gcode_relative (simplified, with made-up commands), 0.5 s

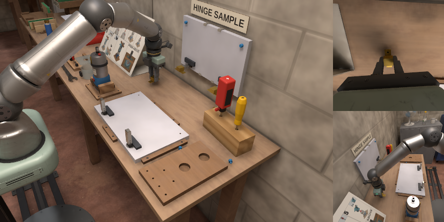R 657 152 36, 0 1 -100, 14 -99 -1, 25. Camera 90 -778 624, 46 67 -58, 83 -56 1

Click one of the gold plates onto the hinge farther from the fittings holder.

G91 G1 X-82.7 Y-77.0 Z13.2 A-0.4 B0.1 C11.8 S0.5
